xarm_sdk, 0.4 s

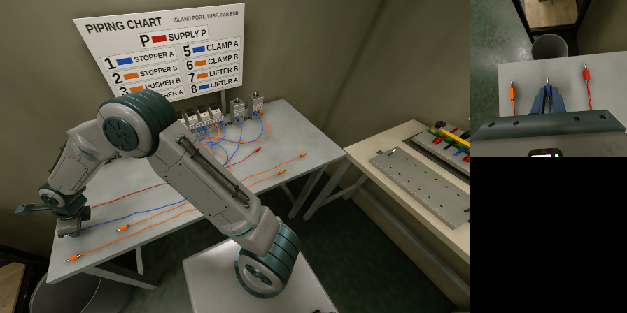R 394 518 27, 0 41 -91, 100 0 0, 13. Base. Head -24 49. Camera -5 120 638, 60 -27 -76, -41 -91 0
arm.set_servo_cartesian([394.3, 518.1, 26.5, 180.0, -24.5, 90.3])
arm.set_gripper_position(104)
base.move(0.0, 0.0, 0.0)
head.move(-24.1, 49.2)

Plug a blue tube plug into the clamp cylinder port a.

arm.set_servo_cartesian([411.0, 491.5, 80.5, 180.0, -24.5, 77.5])
arm.set_gripper_position(2)
